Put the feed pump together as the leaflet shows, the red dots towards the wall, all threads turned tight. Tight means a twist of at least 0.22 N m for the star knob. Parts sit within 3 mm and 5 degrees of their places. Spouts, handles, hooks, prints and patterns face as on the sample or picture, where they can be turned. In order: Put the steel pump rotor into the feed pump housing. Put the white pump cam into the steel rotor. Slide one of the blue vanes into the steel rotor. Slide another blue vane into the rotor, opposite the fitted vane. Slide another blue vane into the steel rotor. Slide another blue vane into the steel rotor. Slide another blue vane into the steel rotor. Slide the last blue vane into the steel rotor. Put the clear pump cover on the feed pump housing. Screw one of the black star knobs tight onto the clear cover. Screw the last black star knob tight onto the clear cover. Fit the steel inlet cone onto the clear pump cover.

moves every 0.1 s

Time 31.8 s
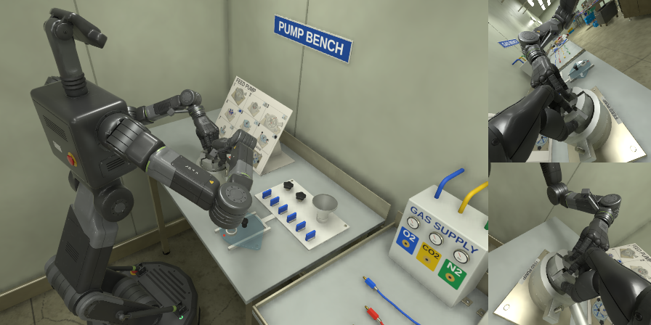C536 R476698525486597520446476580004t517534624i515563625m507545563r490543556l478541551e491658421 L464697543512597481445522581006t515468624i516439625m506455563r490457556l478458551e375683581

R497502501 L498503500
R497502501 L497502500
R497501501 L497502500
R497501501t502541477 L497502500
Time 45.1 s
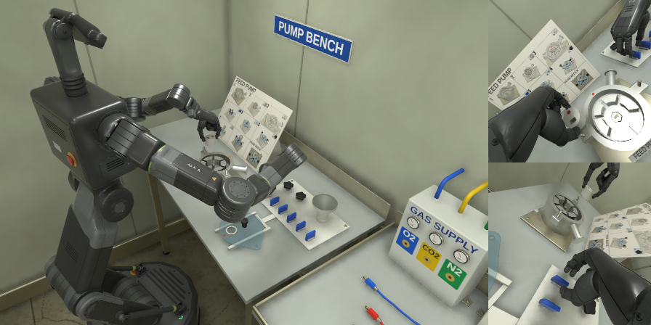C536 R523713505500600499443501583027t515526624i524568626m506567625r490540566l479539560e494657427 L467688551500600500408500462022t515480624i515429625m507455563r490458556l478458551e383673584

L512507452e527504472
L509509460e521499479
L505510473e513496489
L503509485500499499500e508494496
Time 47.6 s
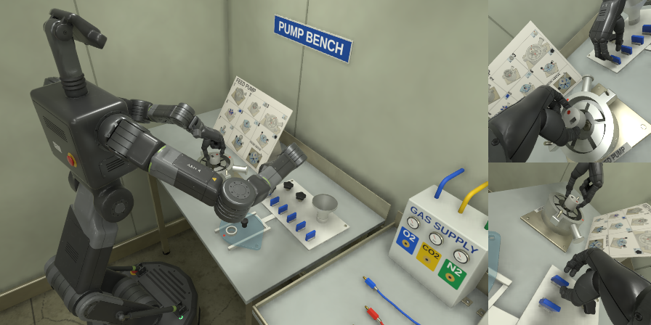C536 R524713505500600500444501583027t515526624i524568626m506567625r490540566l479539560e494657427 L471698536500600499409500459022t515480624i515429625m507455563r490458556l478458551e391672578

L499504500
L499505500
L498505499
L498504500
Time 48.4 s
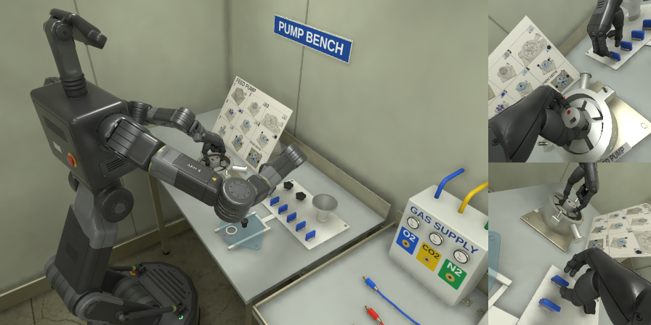C536 R524713505500600500444501583027t515526624i524568626m506567625r490540566l479539560e494657427 L472703536500600499409500459022t515480624i515429625m507455563r490458556l478458551e390673578

L498502500
hold
hold
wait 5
R497504499500502500500t500505500i500494500m500495500 Lt501490498i502511498
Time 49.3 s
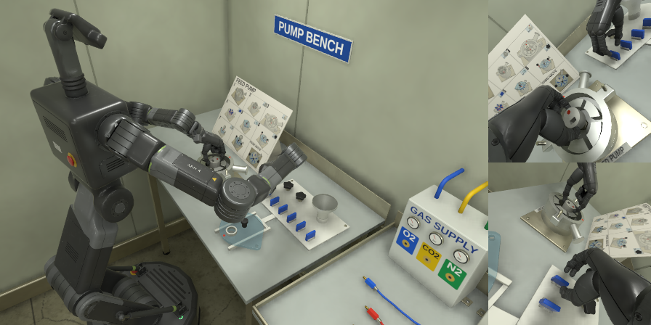C536 R524713505500600500444501583027t515526624i524568626m506567625r490540566l479539560e494657427 L471704536500600499409500459022t515480624i515429625m507455563r490458556l478458551e390674577

R496510498501504501500 L499498500t499500500i500501500
R496512498t500505500i500494500m500495500 Lt500501500i500499500
R497510499t500504500i500494500m500495500 Lt500501500i500498500
Rt500504500i500494500m500495500 Lt500501500i500498500
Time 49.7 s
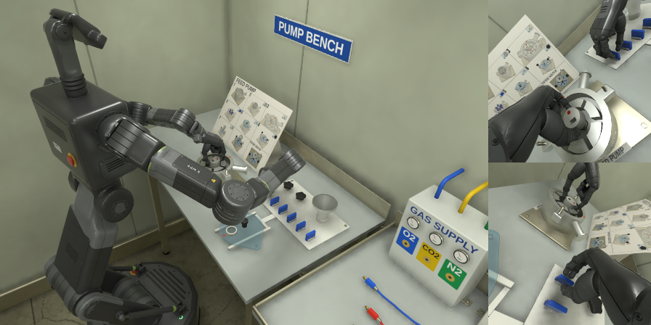C536 R523717504499600500447499584015t515531624i524561626m506562625r490540566l479539560e493659425 L471703536500600499409500459026t514482624i514427625m507455563r490458556l478458551e390674577

Rt500504500i500494500m500495500 L498497500t500502500i500497500
R499499500t499504500i500494500m500495500 L498491500t500506500i500492500m500501504r500500503l500501503
Rt499504500i500494500m500495500 L499484500t500505500i500493500m500502507r500501504
Rt499500500i499498499m500495500 L499480500t501503500i501496500m500502507r500502507l501502506
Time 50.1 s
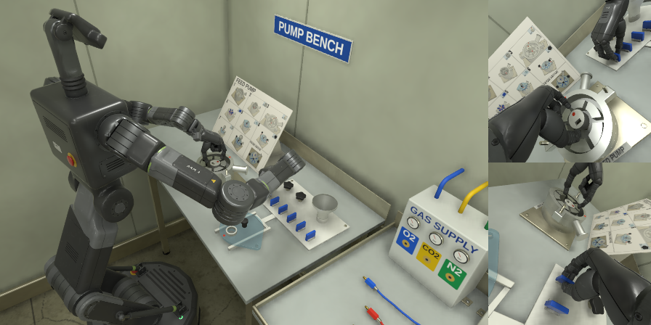C536 R523718504499600500446499584006t515535625i525555626m506556626r490540566l479539560e493659425 L471701536500600499409500459033t514486624i514420625m507457566r490458558l478459553e390673578

Rt500503499i499496498m500498499 L499479500500500499500m500500506l500501504
Rt501510496i498494497m500497497r500500498l500500499 L500478501500500498500m499499505r500500504l500500503
R499499500t502518494i498491497m499495496r500500497l501500497 L502475503501499496500r500500502l500500502e505488504
Rt502519494i498491497m499493497 L506467505502499491500r500500502e505485506
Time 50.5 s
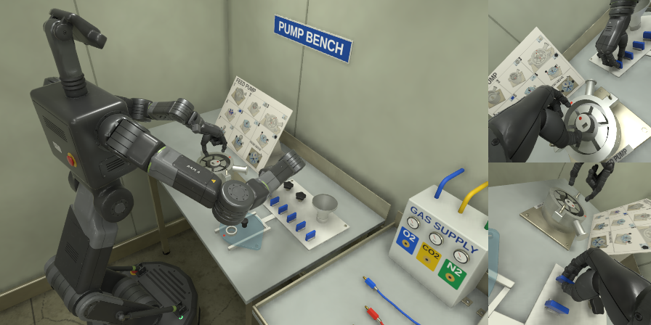C536 R523718504499600500446499584004t515536624i524554626m506555625r490540565l479539558e493659426 L472692537503600500409503459034t515487624i515419626m506457573r490459564l478460557e392669579

R499497500t502517494i498490496m499493497r500500497l501501497 L508459508503498487500m500500501
R499492500i497489496r500500497l501500498 L509452512503497484500r500500502l501500501
R499485500m500492496l500500498 L508448515504496482500
R499482500i497490496r500500497l500500498 L505446518504494482500
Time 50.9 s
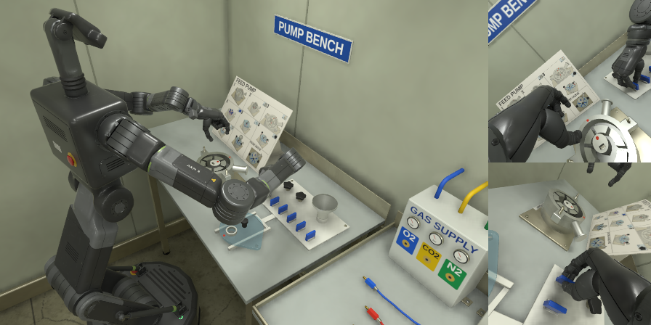C536 R523715504500600500446499584003t515536624i524554626m506555625r490540561l479539555e493658425 L477674541524597505413523456034t515487624i515419626m506457574r490459566l479460559e393663582

R498481500 L501447520504493482500l500501501e500483511
R496481502r500501497l500501498 L497448524503492483500e497483513
R495482503 L493451527503491484500e495484513
R493481505 L489452530502489484500e494486512
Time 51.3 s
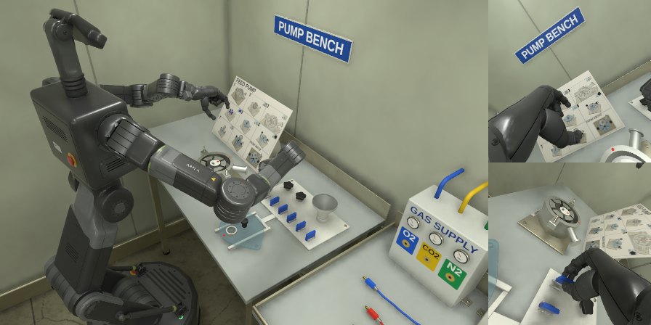C536 R522708505500600500446499584003t515536624i524553626m507555625r490541558l479540553e493655424 L478653551544589513426544449034t515487624i515419626m506457574r490459566l479461560e392657587

R489480508r500501498l500501498 L485454532502488485500e493487512
R481478515 L481458534502487486500e491489512
R472477523 L478461536502486487500e489489513
R464478531r499501499 L474465537501485488500e488490513
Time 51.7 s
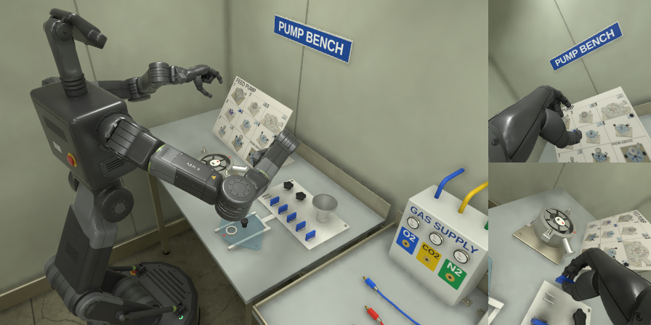C536 R515700511500600500446499584003t515536624i524553626m507555625r490542556l478541551e494654425 L471636565558578524447559439034t515487624i515419626m506457574r490459566l479461560e388652593

R460480535 L470469537500484488500e487492512
R457485536500499500500 L466473538499483489500e485494512
R456489537e503513525 L464476537499483490500e483493513
R456493538 L461480537498483491500e482494512
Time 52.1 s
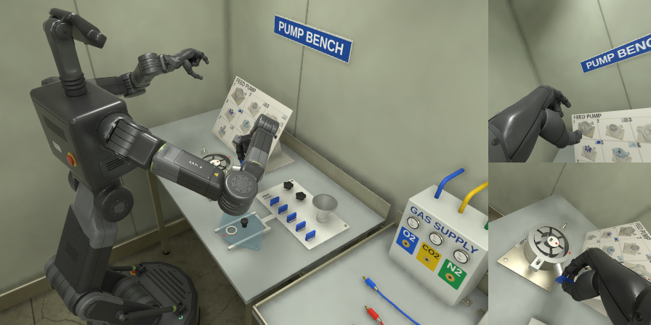C536 R499694525500600500446500584003t515536624i524553626m507555625r490542556l478541551e496657433 L459624580562569537471564429034t515487624i515419626m506457574r490459566l479461560e381650598

R458495536 L461484534498483492500e486503507
R467497527 L467489526498486494500e506538482
R477498518 L473495520498489496500e516551469
R485499512 L477500516498490498500e515545469
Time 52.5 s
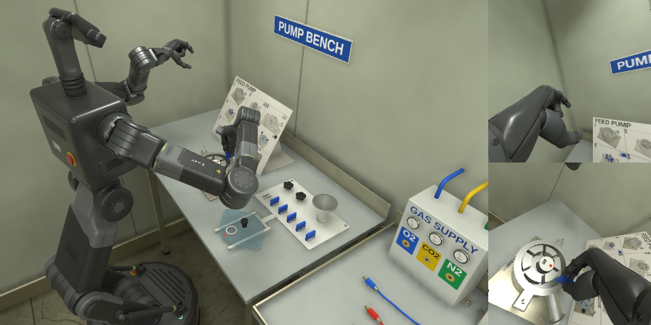C536 R486693536500600500446500584003t515536624i524553626m507555625r490542556l478541551e496661443 L446620592560565546491563423034t515487624i515419626m506457574r490459566l479461560e381660594

R486499511 L478498515498490498500e510529477
R486500510 L475498517498490497500e508524478
R487502510 L468499522497488496500e507523478
R491505507 L468500521497488497500e505519482
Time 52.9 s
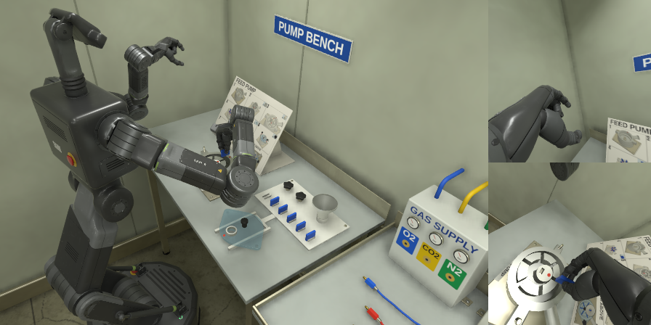C536 R481694541500600500446499584003t515536624i524553626m507555625r490542556l478541551e496663447 L436619599556564553505561421034t515487624i515419626m506457574r490459566l479461560e384671585

R494506504 L474500516498490498500e503511488
R498507501 L484499509499493499500e502505494
R499508500
R499505499
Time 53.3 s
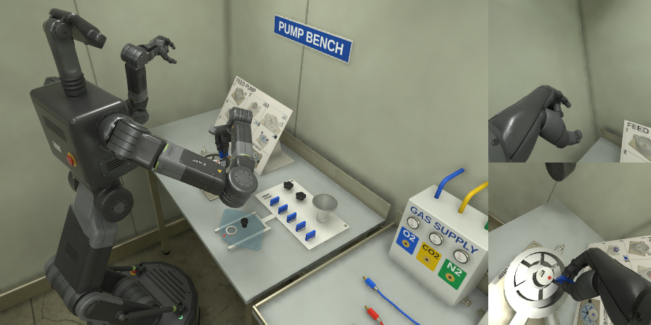C536 R480697542499600500446499584003t515536624i524553626m507555625r490542556l478541551e496665448 L429620604552564556514559420034t515487624i515419626m506457574r490459566l479461560e385674582

hold
R499499500
hold
hold
R498499500
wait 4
R498500499500502500500
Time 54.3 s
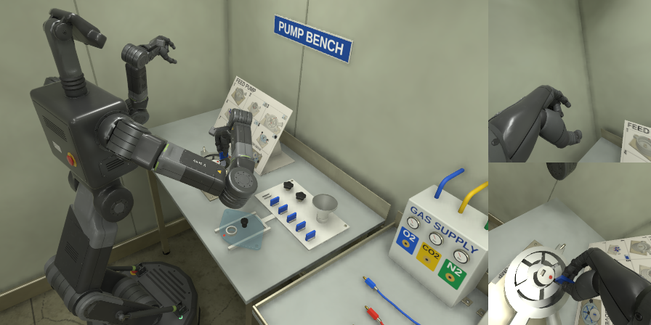C536 R480698542499600500446499584003t515536624i524553626m507555625r490542556l478541551e496665447 L429619604551564557514559420034t515487624i515419626m506457574r490459566l479461560e385674582

R498501498500504500500
R498502498501505500500
R498503498501504500500
R498504499
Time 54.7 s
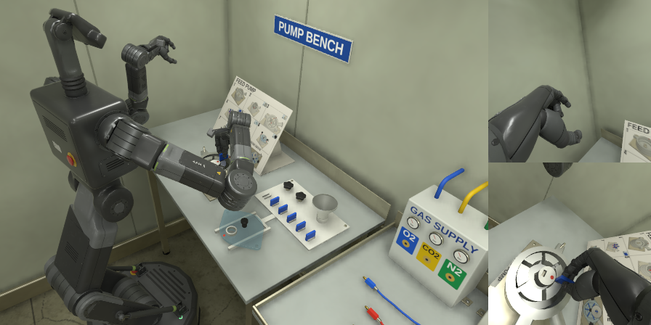C536 R480699541499600501450499587003t515536624i524553626m507555625r490542556l478541551e495665445 L429619604551564557514559420034t515487624i515419626m506457574r490459566l479461560e385674582

R499504500500501500500t504517494i498491497m499491496r500501500
R499505500
R498505500
R498505499
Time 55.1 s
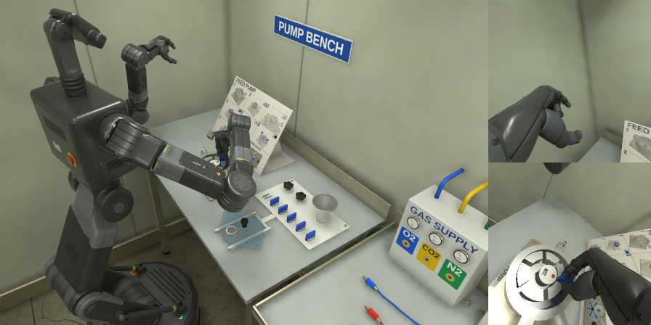C536 R480701541499600501451499587003t516536624i525554626m507555625r490543556l478541551e495666445 L429620604551564557514559420034t515487624i515419626m506457574r490459566l479461560e385674582

R498504499
hold
hold
hold
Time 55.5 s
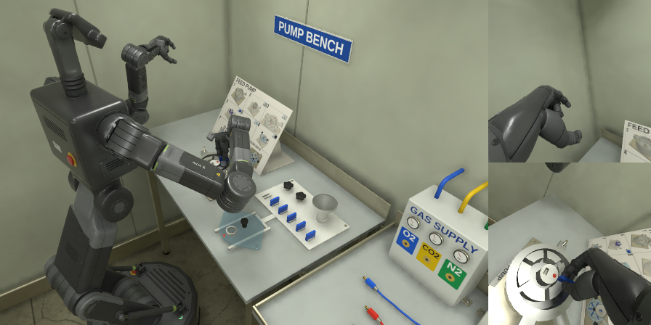C536 R480703541499600501451498587003t516536624i525554626m507555625r490543556l478541551e494667444 L429620604551564557514559420034t515487624i515419626m506457574r490459566l479461560e385674582

Rt502512496i498494497m499494497
R499498500t501503499i499498499m500498499
Rt500499500i500501500m500501500
Rt500499500i500501500m500501500
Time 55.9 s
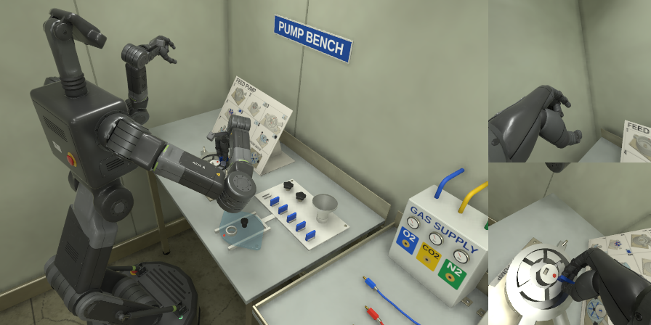C536 R480703541499600501451499587006t516534624i525555626m507556626r490543556l478541551e494667445 L429619604551564557514559420034t515487624i515419626m506457574r490459566l479461560e385674582

Rt500498500i500502500m500502500
R498497500t500498500i500503500m500503500
R498492500t500494500i500508500m500507500r500499502l500499501
R499485499t500493500i499510500m500508500r500497503l500499503
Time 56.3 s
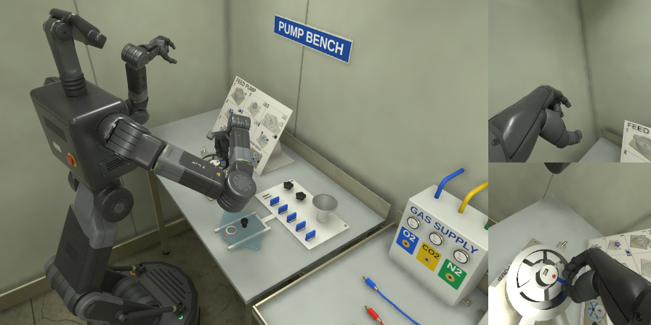C536 R480701541499600501451499587015t515531624i525560626m507561625r490542557l478541551e495666445 L429619604551564557514559420034t515487624i515419626m506457574r490459566l479461560e385674582

R503483496t500496500m499506500r500498506
R508485491i499503499r500500504l501499505
R518490482500499500500r500500503
R528494472500498499500r500500502l500500503
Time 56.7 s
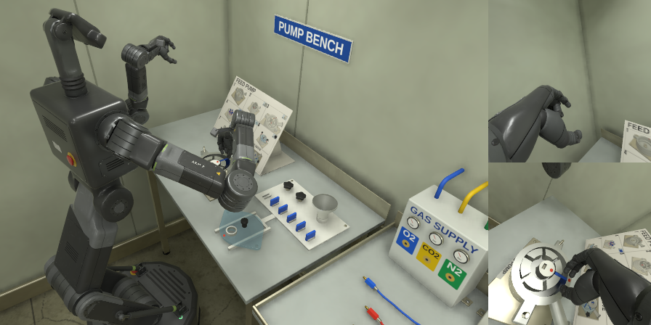C536 R485696536499600501450498587022t515528624i524565625m506565625r490541562l479540557e496663442 L429620604551564557514559420034t515487624i515419626m506457574r490459566l479461560e385674582

R536498465499498499500r500500502l500500502
R539501461499498500500r500500502
R542504459499498500500r500500502l501500502
R541506459500498500500r500500502
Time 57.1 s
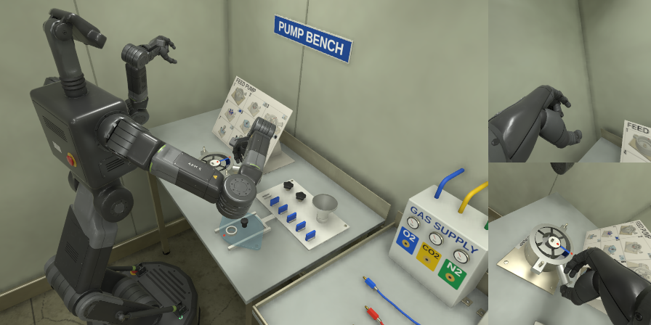C536 R501697520500600501448499585022t515528624i524565625m506565625r490541565l479540559e495657430 L429619604551564557514559420034t515487624i515419626m506457574r490459566l479461560e385674582

R541509459500497499500
R541512460l500499501
R541516461499498499500
R540518462499498500500
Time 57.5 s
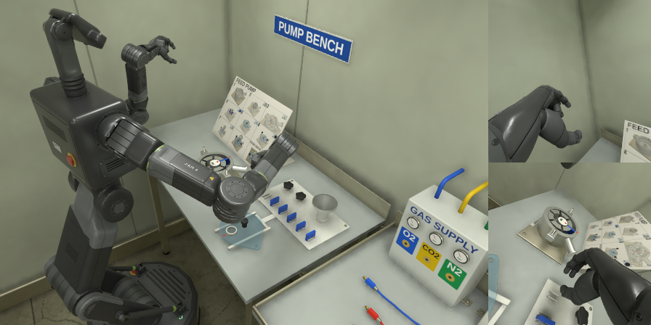C536 R519703504500600501445500584022t515528624i524565625m506565625r490541566l478539560e493653422 L429619604551564557514559420034t515487624i515419626m506457574r490459566l479461560e385674582

R535520465499498500500
R530521470499498499500
R518520481
R508518491
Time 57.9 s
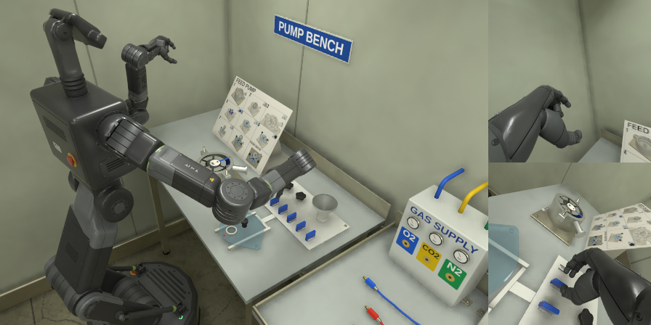C536 R529711494500600500444500583022t515528624i524565625m506565625r490541566l478539560e493654422 L429619604551564557514559420034t515487624i515419626m506457574r490459566l479461560e385674582

R501511498
hold
hold
hold
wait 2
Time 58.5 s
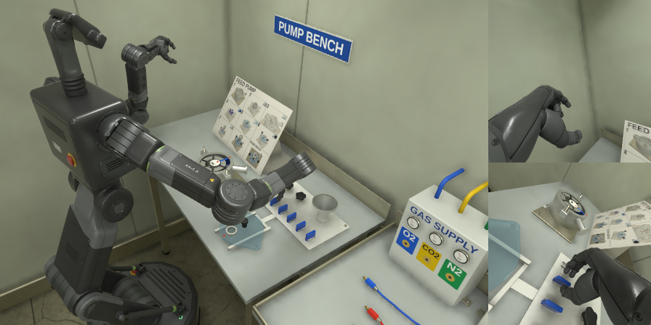C536 R530714494501600500444501583022t515528624i524565625m506565625r490541566l478539560e493655422 L429619604551564557514559420034t515487624i515419626m506457574r490459566l479461560e385674582

hold
R499503499501502501500t500505500i500496500m500495500
R499507499501503501500
R498508499i500496500m500494500
R498506500500501500500t499504500i500496500m500494500
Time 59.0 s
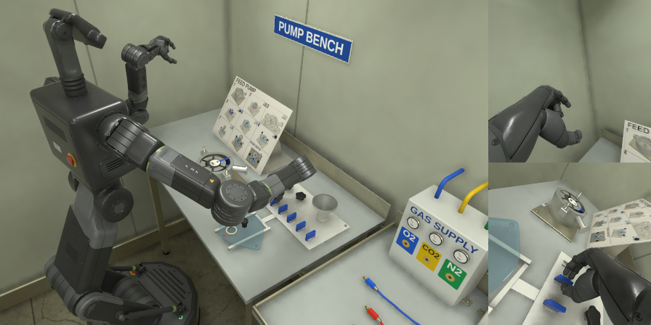C536 R530716494500600500446499584014t516532624i524561625m506560626r490541566l478539560e492656422 L429619604551564557514559420034t515487624i515419626m506457574r490459566l479461560e385674582

R498504500t499504500i500496500m500494500
Rt500504500i500496500m500494500
Rt500505500i500496500
Rt500499500i500496500m500500499
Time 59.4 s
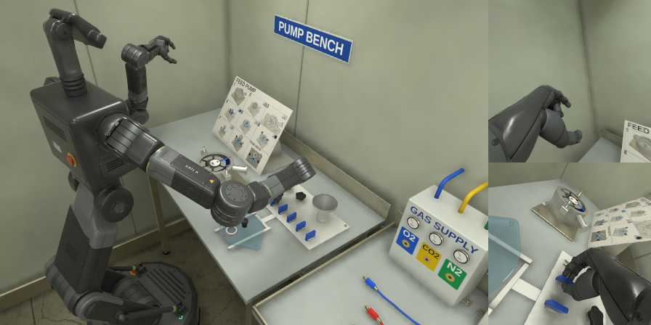C536 R529717494500600500446499584006t515535625i524557625m506555626r490541566l478539560e492657422 L429619604551564557514559420034t515487624i515419626m506457574r490459566l479461560e385674582

Rt500499500i500495500
Rt500505499i499499500m500496499
Rt501514496i499498499m499493498r500500499l501501498
R499498500t502520493i498495497m499491496r500500497
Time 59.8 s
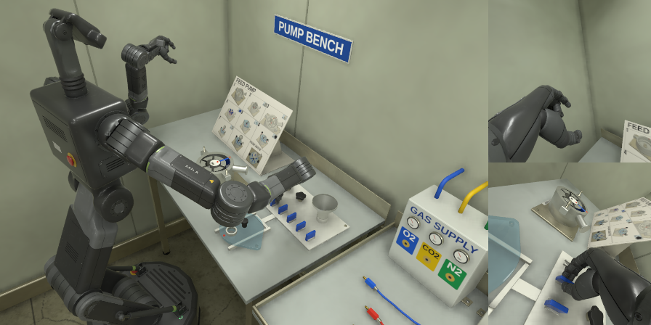C536 R529717494500600500446499584005t515535625i524555626m507555626r490541566l479539560e492657422 L429619604551564557514559420034t515487624i515419626m506457574r490459566l479461560e385674582

R499492500t502520493i498493497m499490495l501500497
R499486500t502518494i498492497m499489495r500500497l501500497
R499482500r500500497
R498481500l500500498
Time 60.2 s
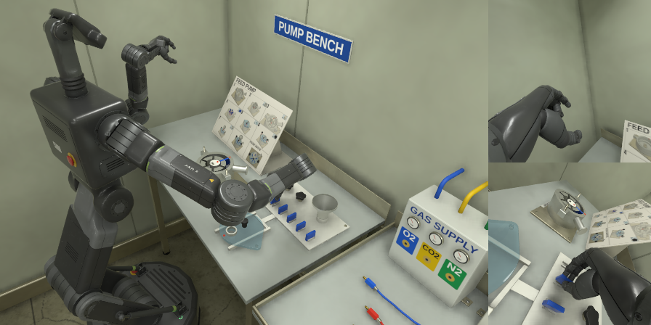C536 R530713494500600500446500584003t515537624i523556625m505554626r490541562l479539556e492655421 L429619604551564557514559420034t515487624i515419626m506457574r490459566l479461560e385674582

R497481501r500500497l500500498
R495482502
R491481504m500489494r500501497l500501498
R486480506
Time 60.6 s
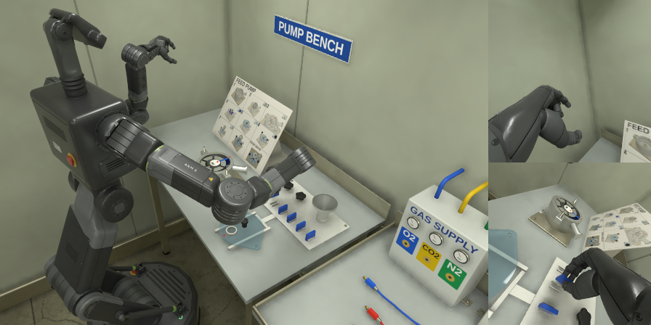C536 R528706494500600500446500584003t515537625i523556625m505554626r490541559l479540554e493652420 L429619604551564557514559420034t515487624i515419626m506457574r490459566l479461560e385674582

R477478512
R467477517t501517494r500501498l500501498
R459476522
R454477524
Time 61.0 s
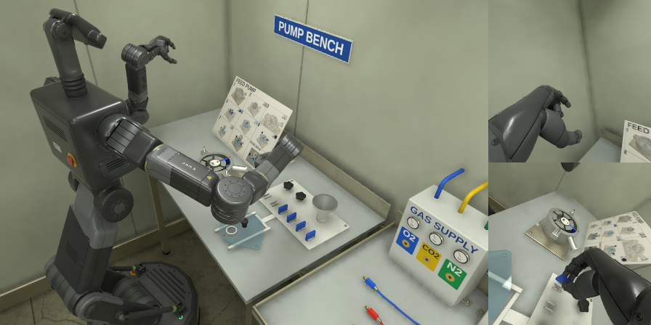C536 R517698500500600500446500584003t515537625i523556625m506554626r490542557l478541552e492649417 L429619604551564557514559420034t515487624i515419626m506457574r490459566l479461560e385674582

R452477526
R452478525
R451481526
R450486527
